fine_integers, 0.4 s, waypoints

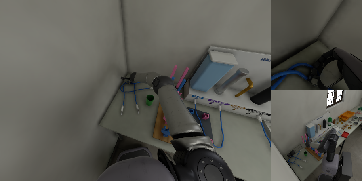R 696 -70 -2, 10 28 -96, 94 -33 0, 0, tips 15 27 90, 16 42 91, 5 37 56, -9 34 50. Base. Head -11 53. Camera 123 -15 623, 59 -11 -80, -19 -98 0
69644,-7012,-245,-24054,-17008,-3593,0,1455,2675,9011,1641,4169,9130,509,3681,5576,-860,3402,4993,0,0,0,-1929,9242

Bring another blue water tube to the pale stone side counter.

69651,-7168,800,-24062,-17032,-3584,147,1545,3248,8823,1714,3761,8841,509,3781,5375,-858,3480,4912,-15,2,2,-1931,9242
